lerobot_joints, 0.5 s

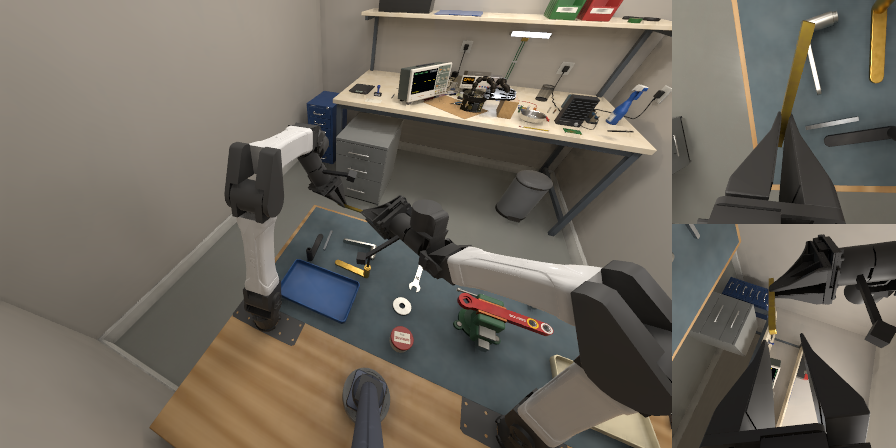R joints 51 11 120 -29 92 63, 367 136 182, 64 75 -19, -23 43 87, 31. L joints -6 19 84 72 65 65, 427 229 146, 13 -41 -90, -92 30 -27, 7. Camera -87 32 643, 62 27 -73, 40 -92 0
{"right_j1.pos": 51.2, "right_j2.pos": 10.8, "right_j3.pos": 119.6, "right_j4.pos": -29.2, "right_j5.pos": 91.7, "right_j6.pos": 63.4, "right_grip.pos": 41, "left_j1.pos": -5.8, "left_j2.pos": 18.5, "left_j3.pos": 83.9, "left_j4.pos": 72.0, "left_j5.pos": 65.2, "left_j6.pos": 64.8, "left_grip.pos": 9}

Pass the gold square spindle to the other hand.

{"right_j1.pos": 50.2, "right_j2.pos": 20.4, "right_j3.pos": 110.8, "right_j4.pos": -27.6, "right_j5.pos": 89.3, "right_j6.pos": 68.0, "right_grip.pos": 42, "left_j1.pos": -5.8, "left_j2.pos": 18.5, "left_j3.pos": 83.9, "left_j4.pos": 72.0, "left_j5.pos": 65.2, "left_j6.pos": 64.8, "left_grip.pos": 0}
